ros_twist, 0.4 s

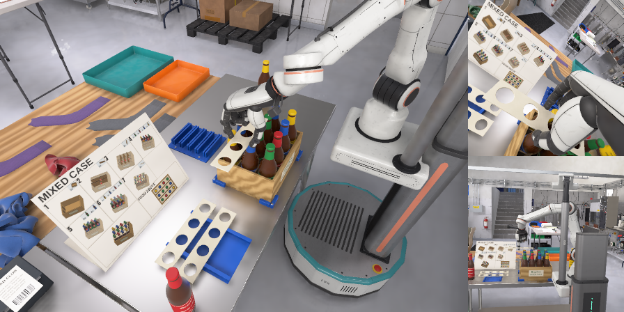R 426 459 281, 3 1 -100, 100 0 3, 33, tips 22 30 176, 22 103 178, 9 64 89, -14 60 79, -31 59 73. Base. Camera 137 1034 859, 34 -61 -71, -88 -48 0

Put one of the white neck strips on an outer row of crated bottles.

twist: {linear: {x: 0.086, y: -0.216, z: -0.008}, angular: {x: 0.00, y: 0.00, z: 0.00}}
gripper: {position: 0.018}
thumb: {thumb_x: 0.000, thumb_y: 0.000, thumb_z: 0.000}
index: {index_x: 0.000, index_y: 0.000, index_z: 0.000}
middle: {middle_x: 0.000, middle_y: 0.000, middle_z: 0.000}
ring: {ring_x: 0.000, ring_y: 0.000, ring_z: 0.000}
little: {little_x: 0.000, little_y: 0.000, little_z: 0.000}
cmd_vel: {linear: {x: 0.000, y: 0.000}, angular: {z: 0.000}}
